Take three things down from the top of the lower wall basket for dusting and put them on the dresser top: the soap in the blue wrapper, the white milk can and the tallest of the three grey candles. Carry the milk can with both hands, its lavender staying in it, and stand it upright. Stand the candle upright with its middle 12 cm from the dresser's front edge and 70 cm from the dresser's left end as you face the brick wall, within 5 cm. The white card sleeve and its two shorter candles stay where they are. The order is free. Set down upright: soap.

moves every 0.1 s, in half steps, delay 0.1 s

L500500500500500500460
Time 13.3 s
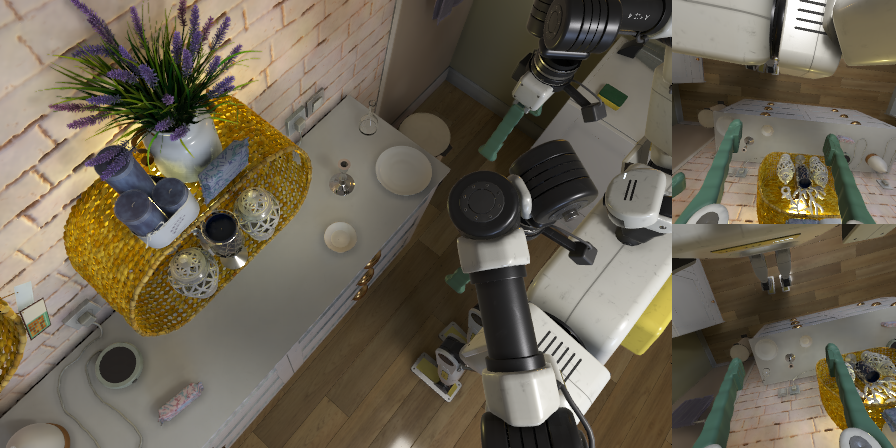C567 R588683369500600500430500429124e655642398 L567683309500600500430500429124e559641236

L497498501499498497460
L494498498500494493460
L485494497499486483500
L474490495500476474460
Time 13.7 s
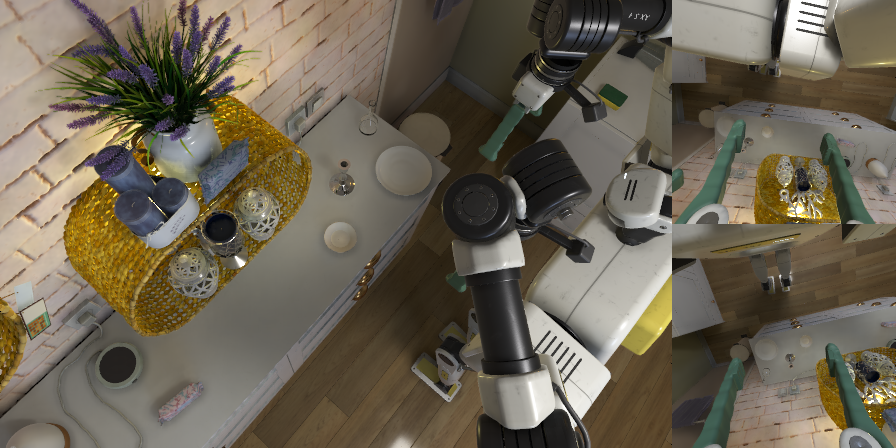C567 R588683369500600500430500429124e655642398 L566683309504600500432503427109e558641235

L464486493500466464460
L458484492498460456472
L455482492499456450500
L456484495499452450500
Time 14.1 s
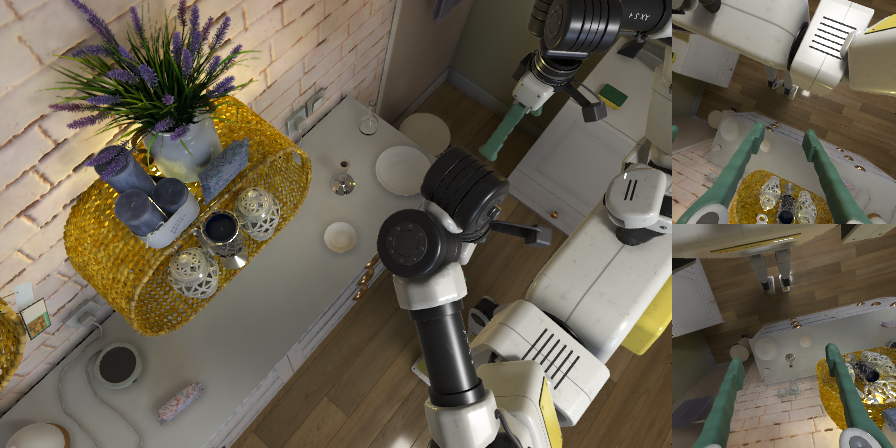C567 R588683369500600500430500429124e655642398 L558679307533594504457519412060e546651230

L460488495498450448500
L463490498499450450500
L465494499498450451500
L467496500497448453500
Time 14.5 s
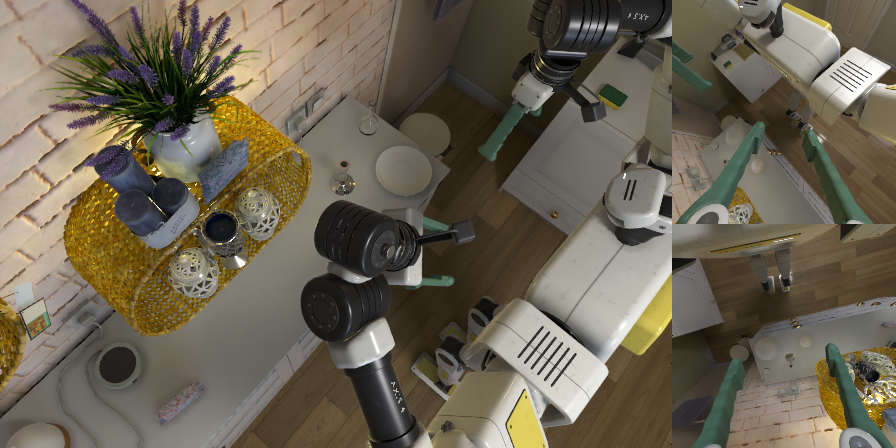C567 R588683369500600500430500429124e655642398 L548677306565572525508526404060e532672218

L470502502498452456500
L476504504499456461500
L481508504497458465500
L483508504497462467500
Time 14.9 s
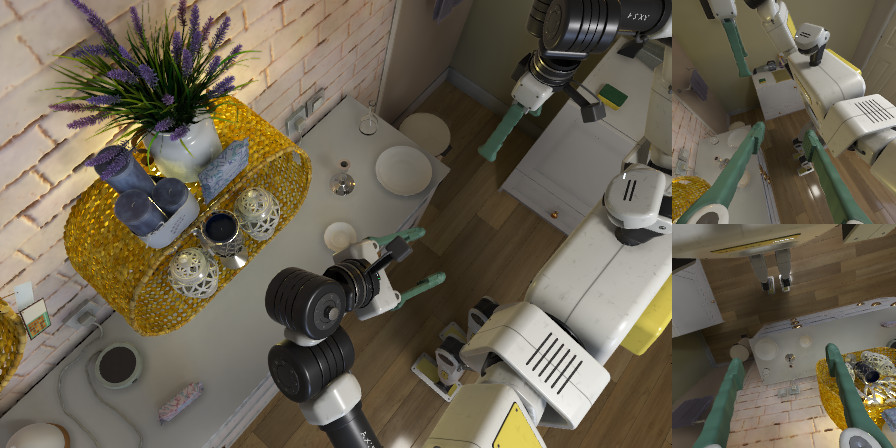C567 R587683369500600500430500429124e655642398 L542678307572551548547515413060e533684207

L485510505498466470500
L485512505497466472500e541506460
L484516506497464472500e549500458
L483518508496464469500e552504457
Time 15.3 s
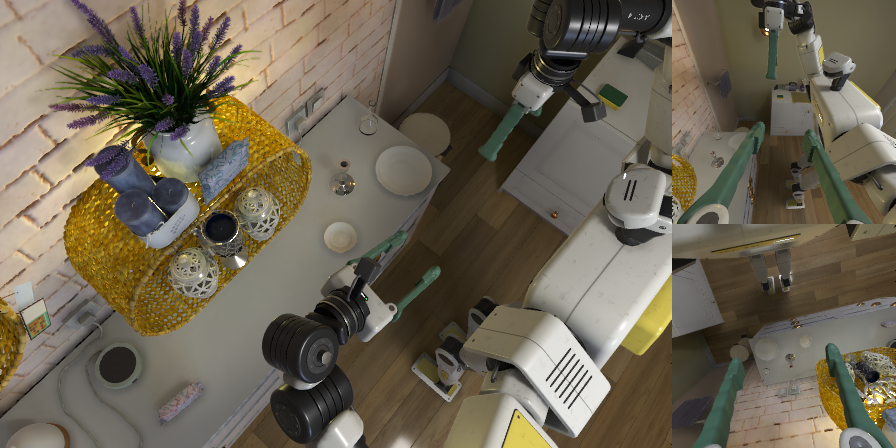C567 R587683369500600500430500429124e655642398 L539680308568537564568502427060e539687200

L482520512496462466500e549508461
L474524519496458459500e552506464
L464530529497456450500e545512467
L453532543500458445500e517526478
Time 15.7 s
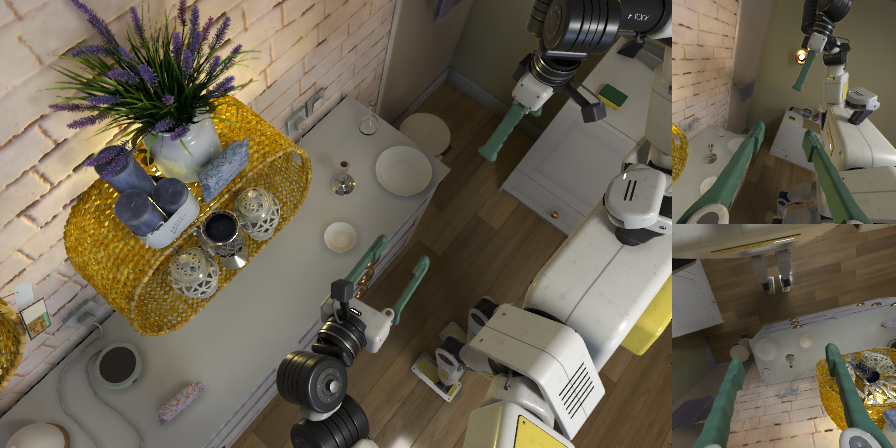C567 R588683369500600500430500429124e655642398 L535684311554520582584478450060e550689191

L441534557502464442500
L434532572505476444500
L431526581509484449500
L430520586506490454500
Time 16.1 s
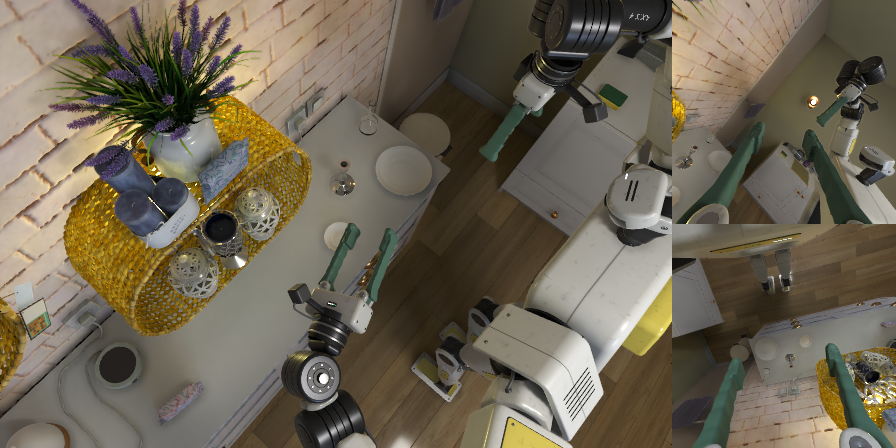C567 R588683368500600500430500429124e655642398 L520692327537495593574441467060e542700192

L433516585501492458500
L443510573492492464500
L455506559484490473500
L459502552479490477500
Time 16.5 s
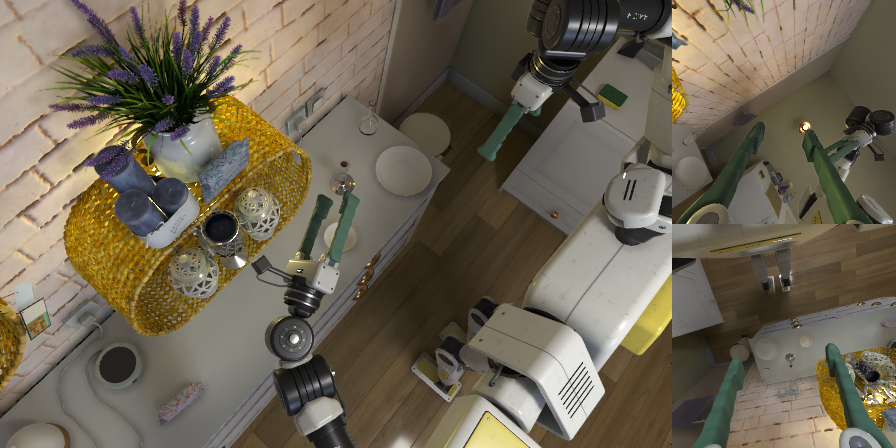C567 R587683369500600500430500429124e655642398 L507695343530490595556421474060e526716202

L463500545479490481500
L467500536477490485500
L471498529474490488500
L478498526474492488500
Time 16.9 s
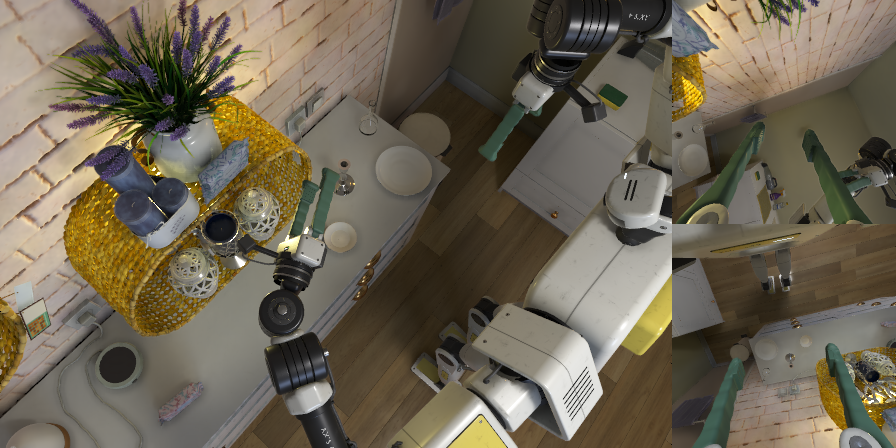C567 R587683369500600500430500429124e655642398 L500695351524501597547412489060e518727211

L480500527474492488500
L481502526473490490500
L481502526472488491500
L481502526471486493500
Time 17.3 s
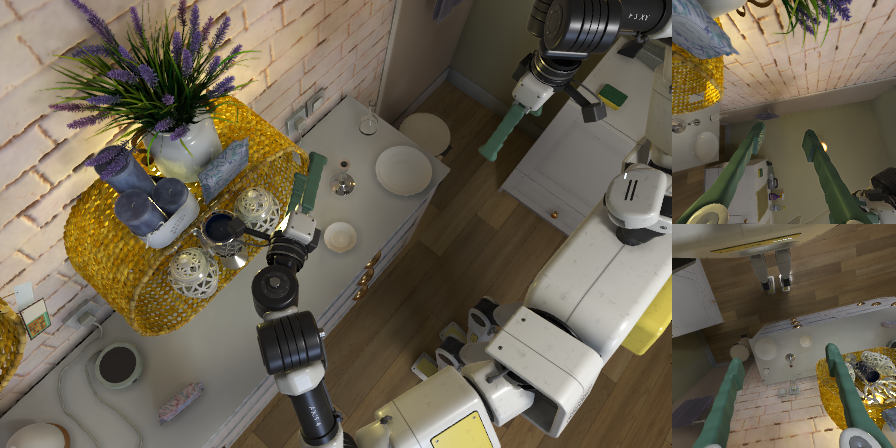C567 R588683369500600500430500429124e655642398 L495695357517520596538408512060e507728230

L482502524468486494500
L483502522470484495500
L483504522472480496500
L482506520472478499500
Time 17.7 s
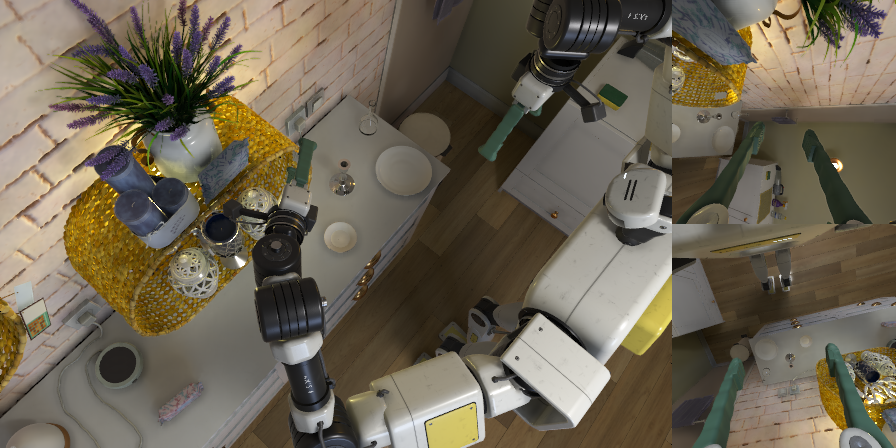C567 R588683369500600500430500429124e655642398 L491696363507540591531412536060e503717245

L482504520471476500500e497436553
L484504521473474501500e505422537
L485506519473472504500e514414523
L485506516475468505500e520410518
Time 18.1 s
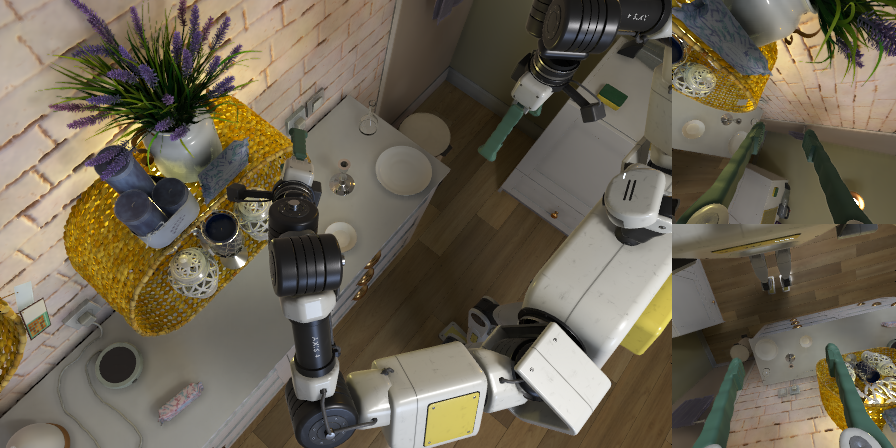C567 R587683369500600500430500429124e655642398 L488697367493555583524420555060e502706252

L486510515476466508500e525410524
L486508515476466511500e532404528
L485512516476462511500e540400538
L485508516475460512500e552392548
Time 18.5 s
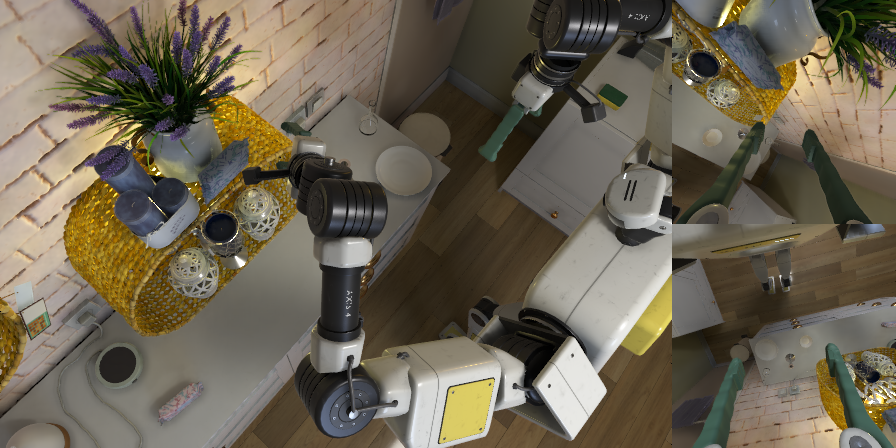C567 R588683368500600500430500429124e655642398 L484698370470568567512433573060e508686257

L487514513474458514500e561394564
L487510513475456517500e574396577
L488512511476456518500e584404591
L487514508478460519500e587420597
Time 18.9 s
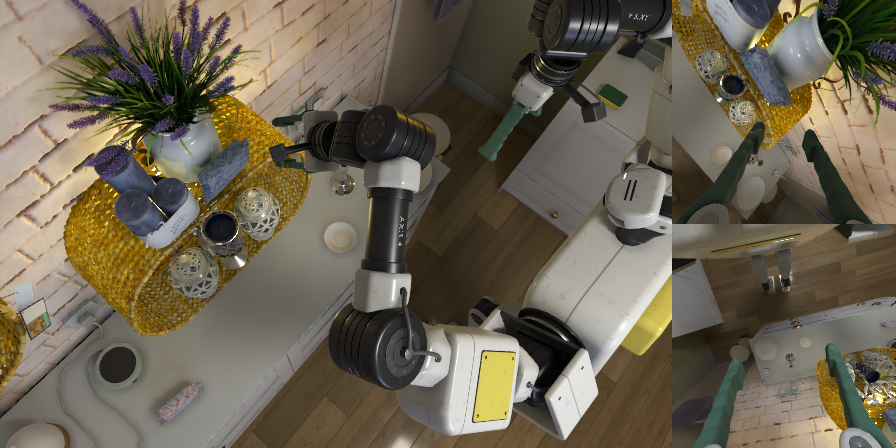C567 R588683369500600500430500429124e655642398 L481701373445574540493448585060e521663271

L490512508478462519500e590436604
L490512508479462517500e593454613
L488514507482462517500e593474618
L487514506482464517500e587492619
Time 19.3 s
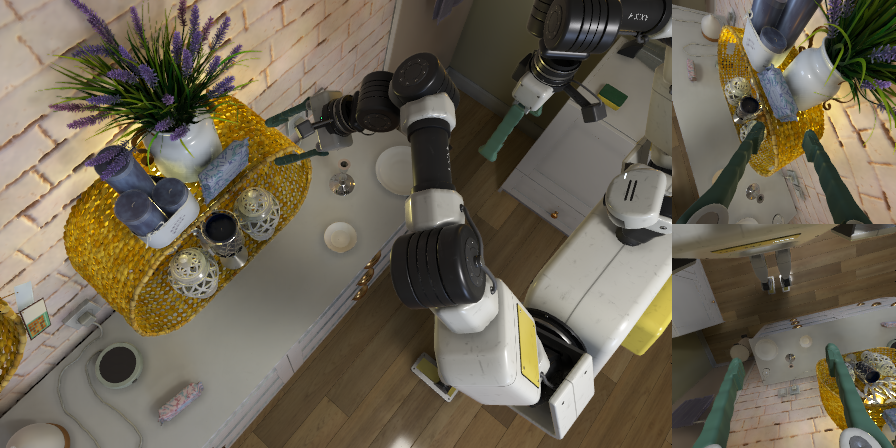C567 R588683368500600500430500429124e655642398 L479703374428569510473459587060e540649293

L482516505485472516500e565510602
L477520502490480512500e536520573
L475524498494488506500e509522544
L474516495
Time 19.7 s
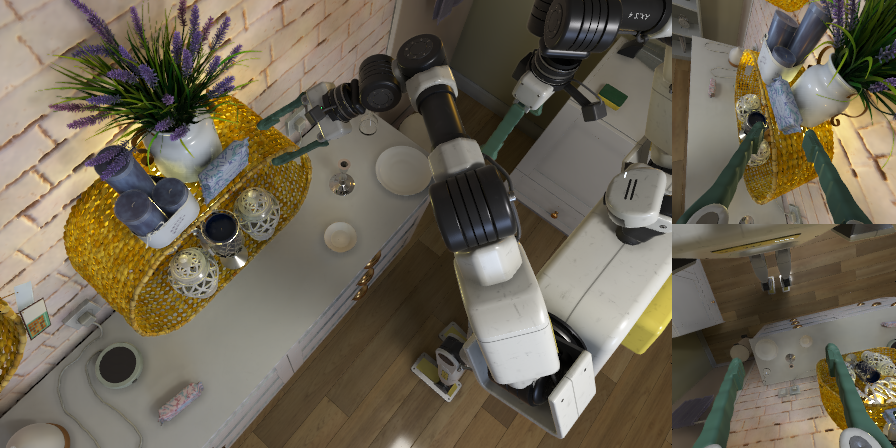C567 R588683369500600500430500429124e655642398 L474707375422561488460465584060e554651316

L484514495
hold
hold
hold
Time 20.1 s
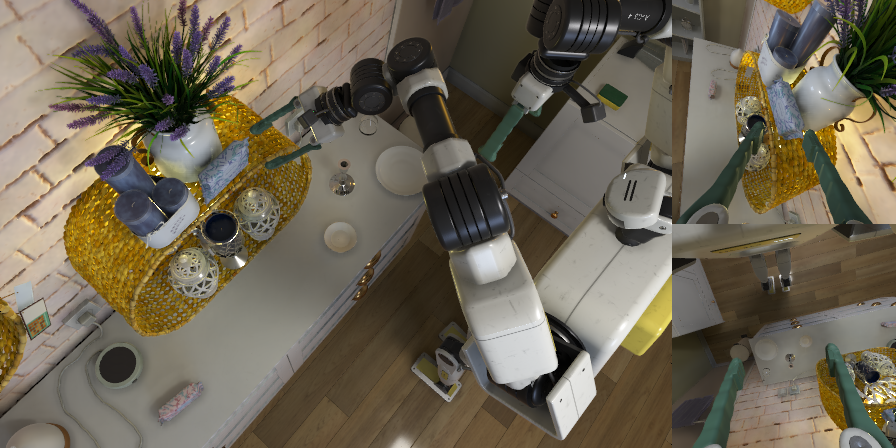C567 R587683368500600500430500429124e655642398 L472709374422561488459465584060e553652316

L491504503
L477510506500498500500
L460516510500496500500
L451522513500494500500
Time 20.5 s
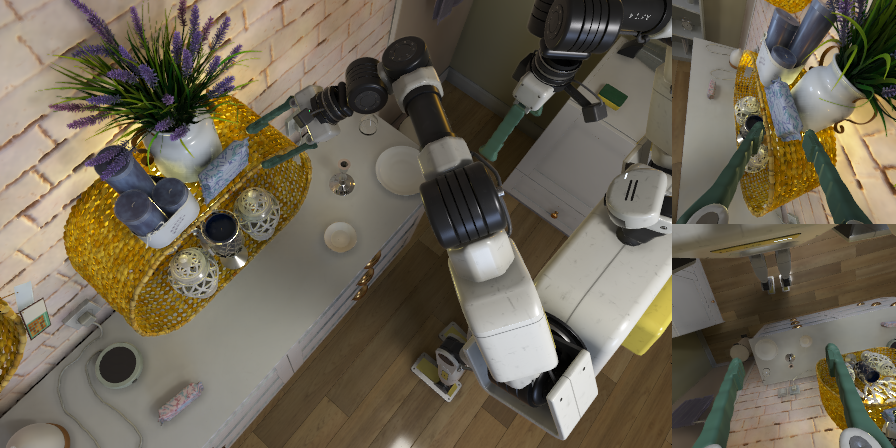C567 R588683368500600500430500429124e655642398 L467711376422561487458465584060e551655319

L449526512500494500500
L454526508499496502500
L466524497
L480524490
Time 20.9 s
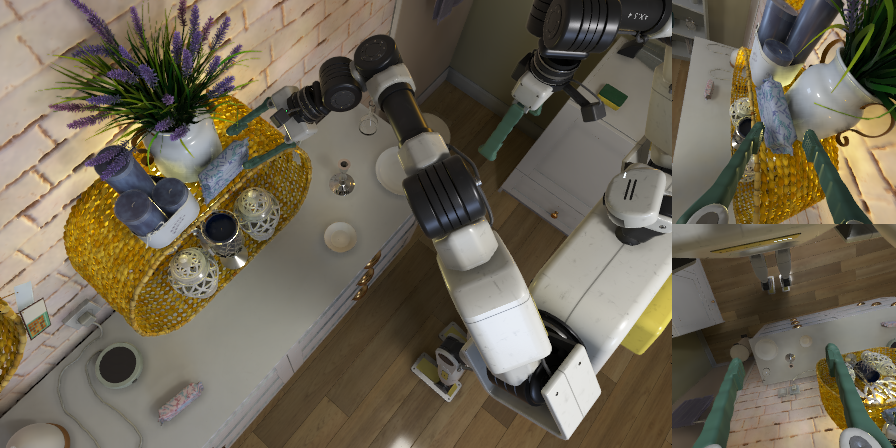C567 R587683369500600500430500429124e655642398 L458716377423561484455465582060e548661325

L487520487
L490516489
L496510495
hold
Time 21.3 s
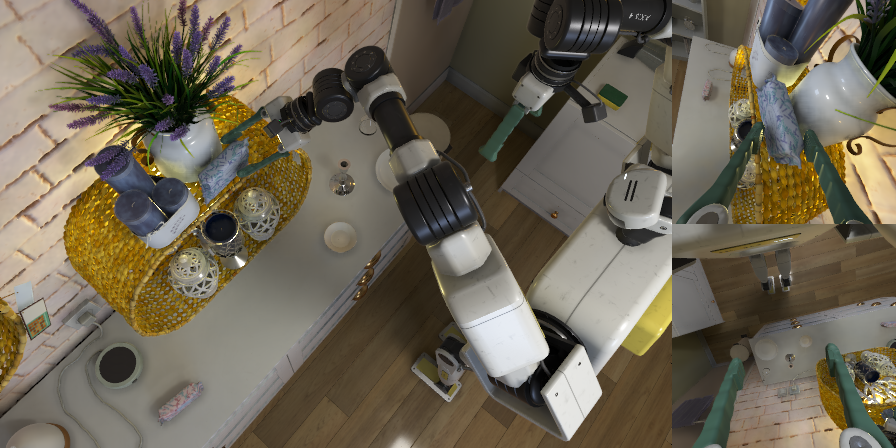C567 R588683368500600500430500429124e655642398 L455720375422561484456465582060e544663323

hold
L500500500500500500460
L498500499501500498460
L498500499501500498460
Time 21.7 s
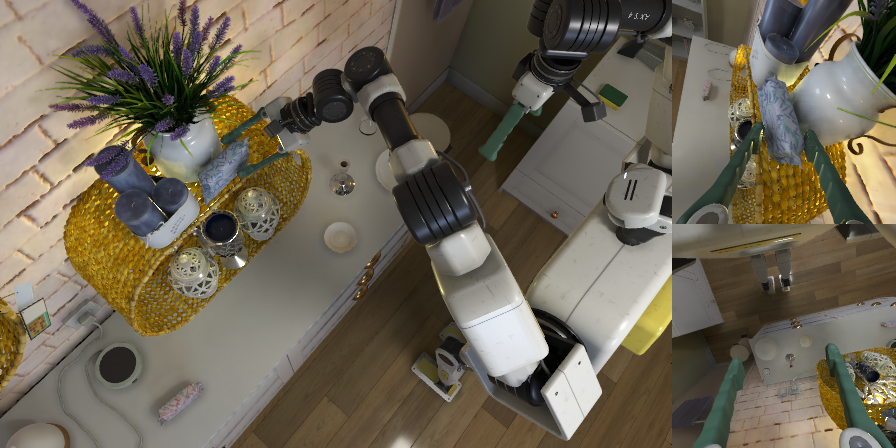C567 R588683369500600500430500429124e655642398 L455720375423561484455465582056e544663323

L500500500500500500460
L500502500500500500490
L500502500500500500490
L500502500500500500490
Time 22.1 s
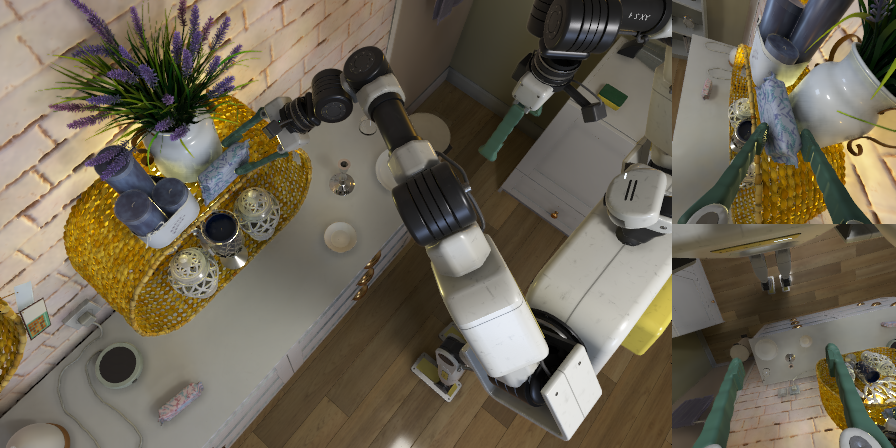C567 R588683369500600500430500429124e655642398 L455720375422561485455464582047e544662322

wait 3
L500500500
L504494498
L508484495
L515474488
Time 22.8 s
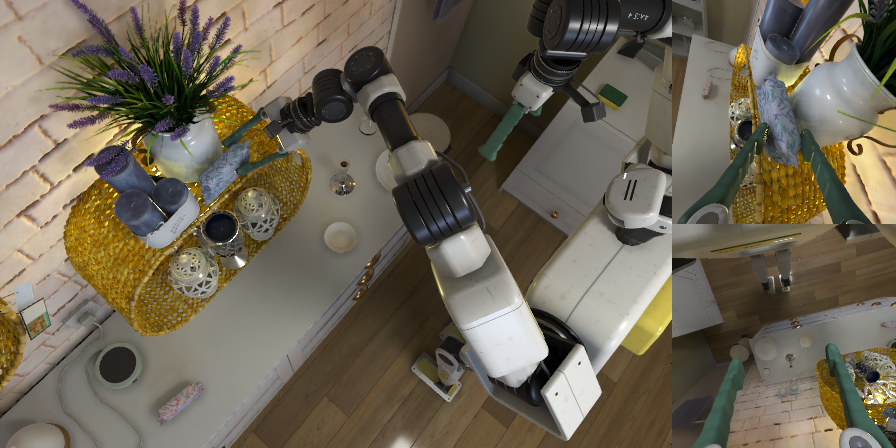C567 R587683369500600500430500429124e655642398 L456719375423562485455464582047e544662322

L524470478e516470482
L541476462
L555484452
L553488451
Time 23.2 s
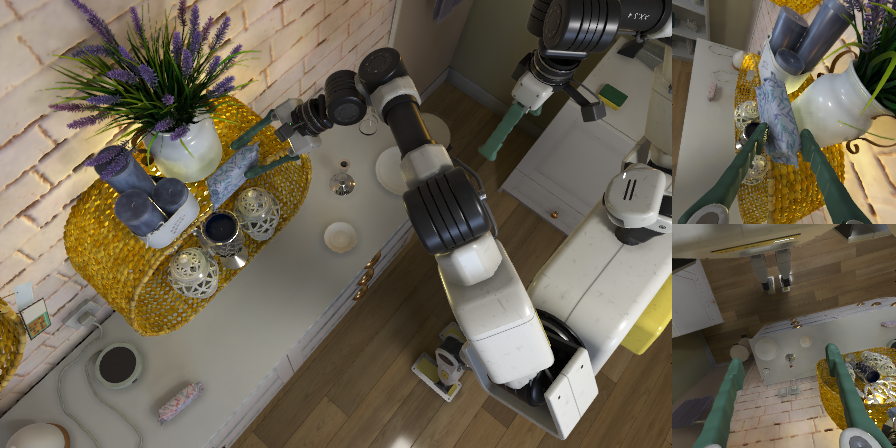C567 R588683369500600500430500429124e655642398 L463714369422561485456464582047e547656316

L547492457498498499500
L533496471e515478477
L519496481e515484488
L510498492
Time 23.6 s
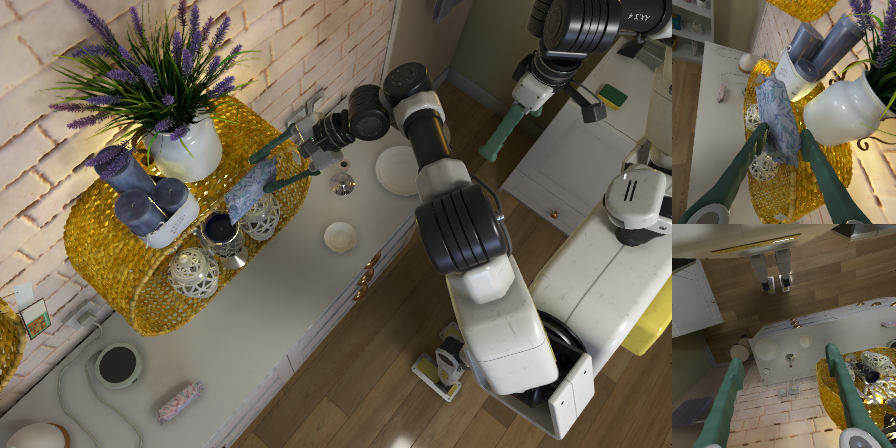C567 R587683368500600500430500429124e655642398 L472713361422561485455464582047e549649307

hold
hold
hold
L499508497
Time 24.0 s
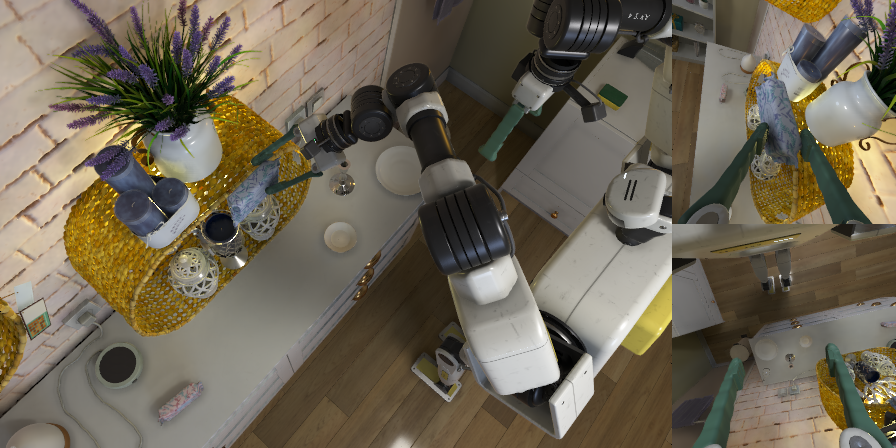C567 R587683369500600500430500429124e655642398 L472713360423561484455465582047e549648306

L503522492
L503542485
L503560478
L504580469
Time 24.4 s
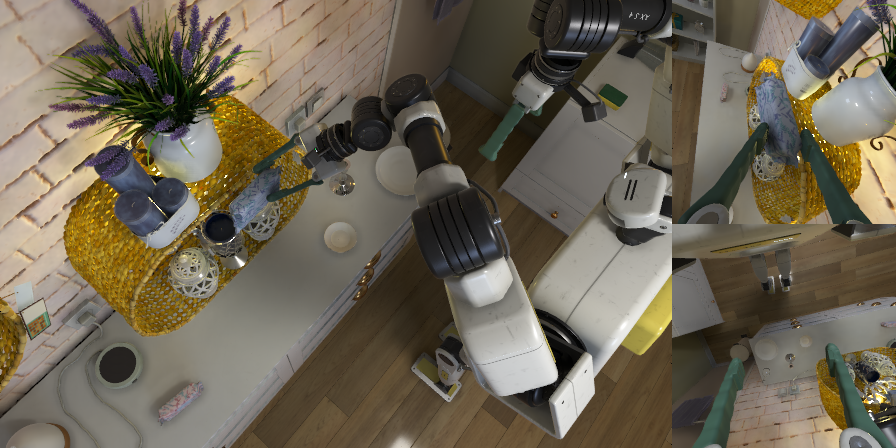C567 R588683369500600500430500429124e655642398 L473719358422561484455464582047e547649305

L506592466e468520494
L507598464e469524499
L507598464e466528504
L504600464500500500500e465534510
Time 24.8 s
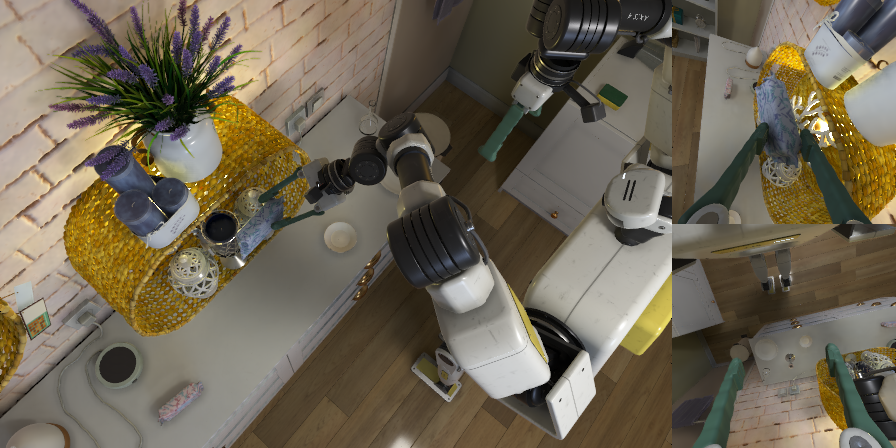C567 R587683369500600500430500429124e655642398 L474740350422561484455464582047e540653303

L500600467e466540516
L496604469e464548522
L493600474
L489600476
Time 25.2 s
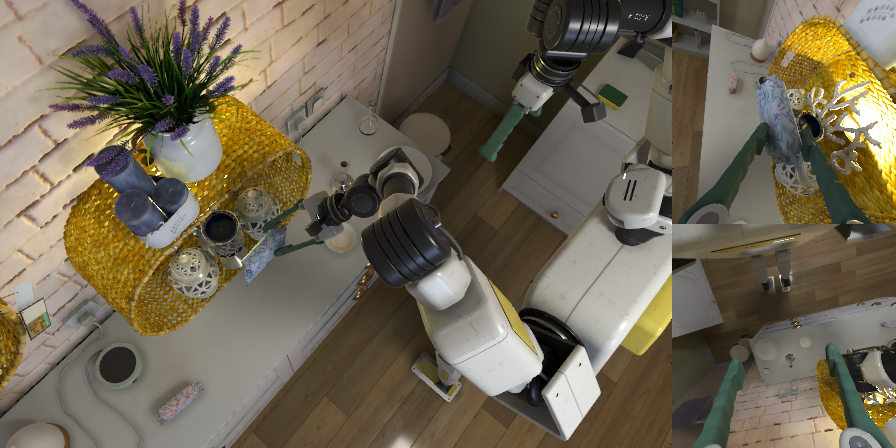C567 R587683369500600500430500429124e655642398 L473762343422561484455464582047e532662306

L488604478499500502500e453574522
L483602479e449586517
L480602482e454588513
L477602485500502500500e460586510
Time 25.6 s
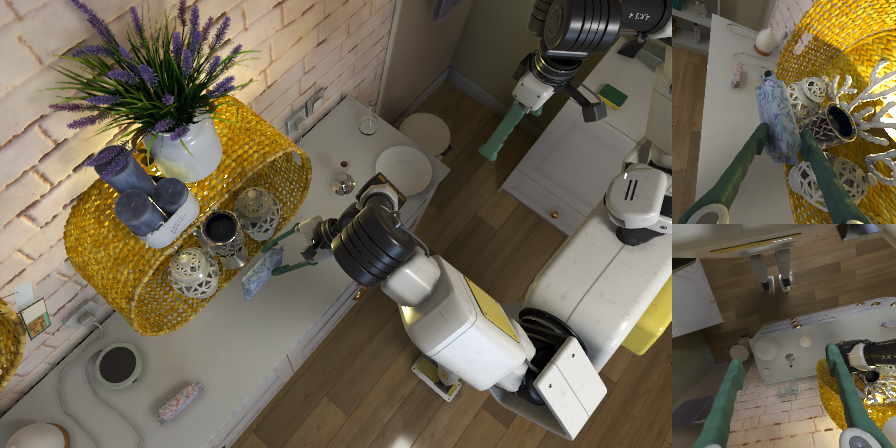C567 R588683369500600500430500429124e655641398 L470785338422560484455464582047e522678311

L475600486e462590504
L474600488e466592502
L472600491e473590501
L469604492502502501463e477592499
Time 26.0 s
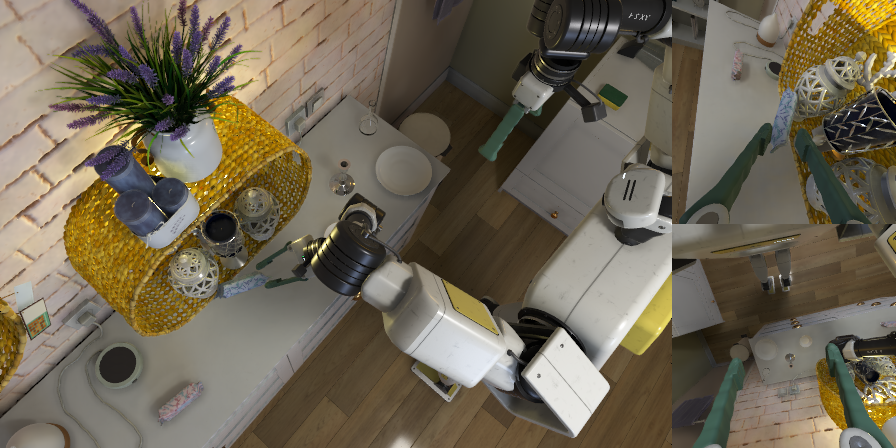C567 R588683369500600500430500429124e655642398 L464810335422560484456464582038e512703313

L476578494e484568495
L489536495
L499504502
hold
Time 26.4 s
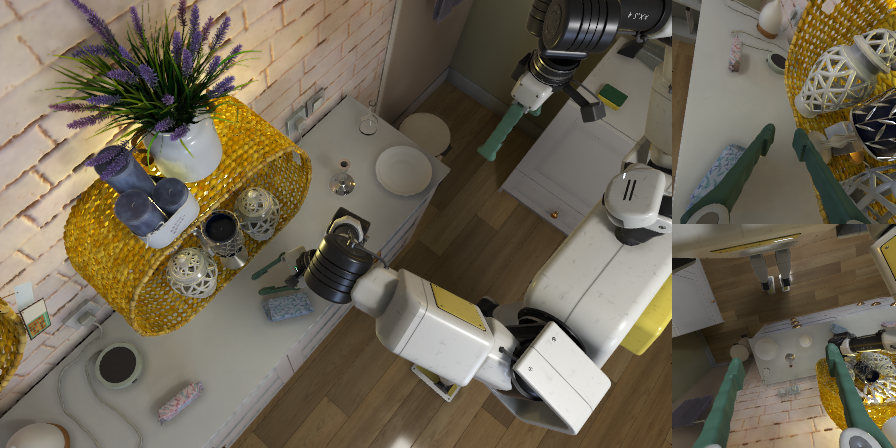C567 R587683369500600500430500429124e655641398 L460821334421560485457463582023e510712312

R503498499 L500498500
L497498501500500500540
L501506498499502497540
L507514497498504492540e488502475
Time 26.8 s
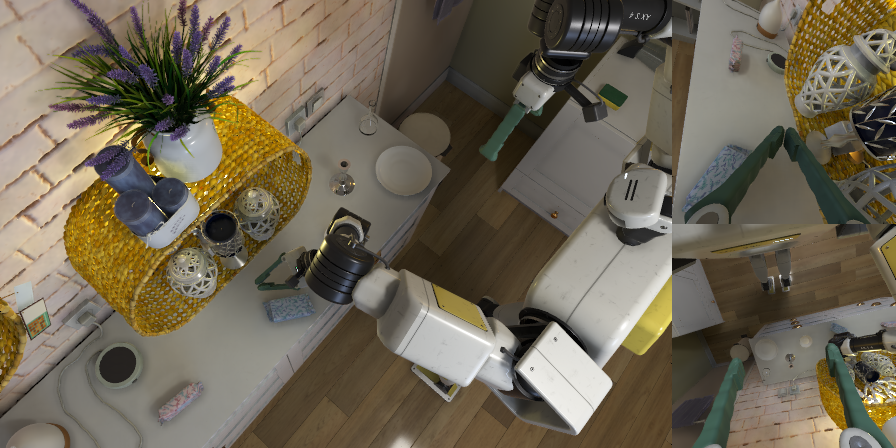C567 R588683369500600500430500429124e655641398 L461821334422560486457464583012e510711311

L514526493496508481540e474508445
L524542489496514469540e463514414
L531556485495520461540e460524393
L533560483493522455540e465534389
